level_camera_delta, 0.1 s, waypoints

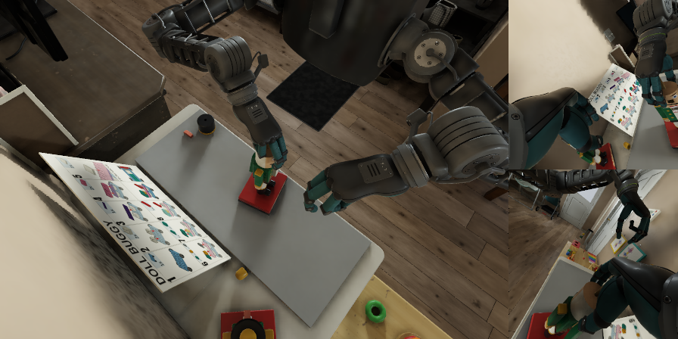R 40 583 363, 8 99 -13, 55 -15 -82, 69, tips 15 4 125, 23 88 125, 6 88 125, -10 40 64. L 130 477 193, -28 95 -14, 95 30 11, 27, tips 15 -26 124, 24 -68 126, 6 -68 125, -10 -40 66. Base. Camera 817, 1 88 48, 100 -2 0

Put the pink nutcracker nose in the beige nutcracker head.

R499499499500500500498t500502500i500500500m500501500r500500502 L499501500500500500501t500500500i500500500r500500499 B500500500
